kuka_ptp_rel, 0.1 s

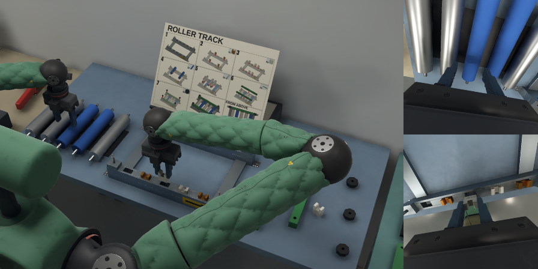R joints 112 42 -109 133 -82 76 -93, 537 -90 109, 0 -1 -100, 1 -100 1, 29. L joints 97 69 -97 124 -88 88 -124, 623 346 87, 0 0 -100, 1 -100 0, 57. Torso joints 592. Base. Camera -389 -682 1322, 65 32 -69, 43 -90 -1

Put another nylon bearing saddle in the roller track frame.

R: PTP_REL {A1 -0.12, A2 -0.07, A3 -0.25, A4 0.22, A5 -0.71, A6 -0.19, A7 0.39}
R: GRIP(0.0)
